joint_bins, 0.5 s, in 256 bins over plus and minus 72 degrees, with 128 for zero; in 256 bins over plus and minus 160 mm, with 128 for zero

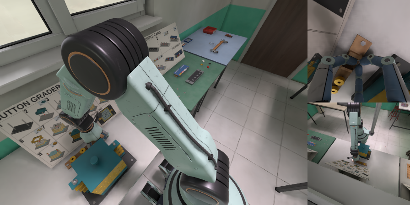R joints -16 24 111 -4 36 -161, 409 128 6, -2 0 -100, -100 0 2, 10, tips 0 -13 133, 10 5 133, -12 7 133. Torso joints 186. Base. Camera 26 150 631, 41 -50 -77, -77 -63 0

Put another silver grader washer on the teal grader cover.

128 120 127 129 137 128 0 128 128 128 128 128 128 128 128 128 128 128 128 128
